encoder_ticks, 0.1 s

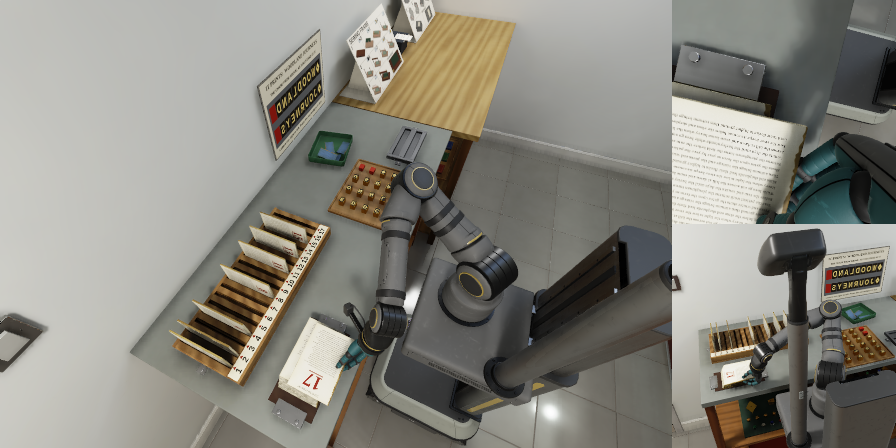R joints 29 63 92 138 90 -59 59, 297 293 57, 49 71 -51, -29 -43 -86, 5, tips 13 29 105, 18 47 105, 3 46 106. Torso joints 574. Base. Camera 206 451 887, 28 -52 -81, -90 -43 -4
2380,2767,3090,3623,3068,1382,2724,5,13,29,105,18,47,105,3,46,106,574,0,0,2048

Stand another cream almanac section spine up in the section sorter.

2404,2774,3132,3618,3112,1373,2739,0,14,45,99,17,38,102,4,42,104,574,0,0,2048
